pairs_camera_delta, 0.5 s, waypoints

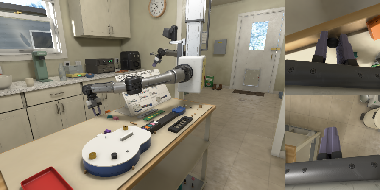R 134 -342 1808, -45 78 43, 33 -31 89, 0. L -316 126 1095, 27 95 16, 90 -31 31, 21. Base. Camera 436, -3 -96 -27

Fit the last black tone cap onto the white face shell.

R: position x=+0 y=+0 z=+0 | L: position x=-20 y=-37 z=-65 rotation rx=+4.3 ry=-10.6 rz=+6.3 grip=-20 | base forward=+0 left=+0 turn_left=+0.0
